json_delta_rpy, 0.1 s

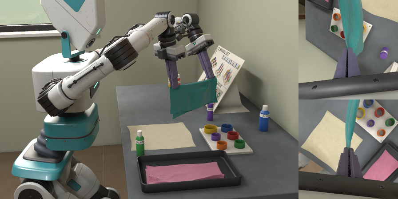R 466 -29 247, 14 11 -98, 63 -77 0, 2. L 624 108 246, 32 -39 -87, -55 67 -50, 2. Base. Camera 431 -1426 654, -4 95 -32, 100 4 -2

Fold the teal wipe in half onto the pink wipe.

{"right": {"grip": 0.01}, "left": {"position": {"x": 0.7, "y": -0.2, "z": -0.1}, "grip": 0.04}, "base": {"forward": 0.0, "left": 0.0, "turn_left": -3.2}}
